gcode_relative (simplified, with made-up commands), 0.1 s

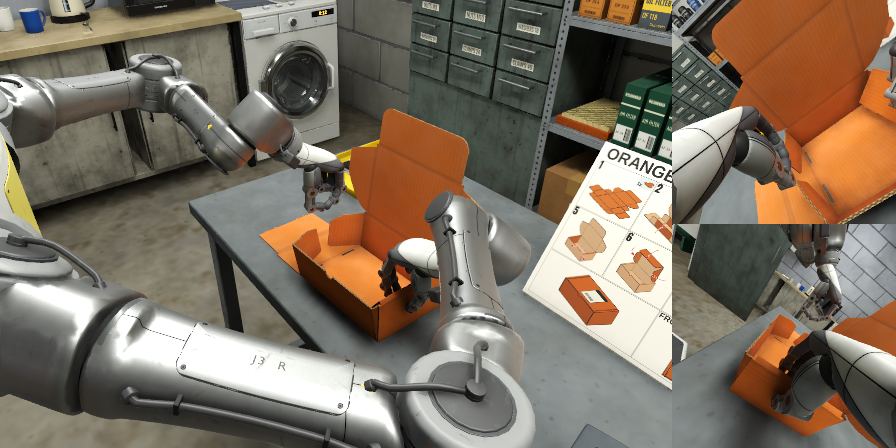R 608 -142 61, -2 23 -97, -8 97 23, 25, tips 15 29 134, 26 70 135, 7 70 135, -11 47 60. L 599 87 126, 0 0 -100, -100 -5 0, 0, tips 18 -42 121, 20 -56 123, 7 -48 69, -11 -46 61. Base. Camera 155 -675 667, 44 71 -55, 84 -54 -3

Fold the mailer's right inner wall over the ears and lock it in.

T1 G91 G1 X0.0 Y0.0 Z0.0 A0.0 B0.0 C0.0 S10.1
T2 G91 G1 X0.0 Y0.0 Z0.0 A0.0 B0.0 C0.0 S7.9
T2 M100 (thumb) -2.7 10.8 6.2
T2 M100 (index) -0.7 -14.8 7.3
T2 M100 (middle) -0.5 -1.0 16.3
T2 M100 (ring) 0.0 0.5 1.1
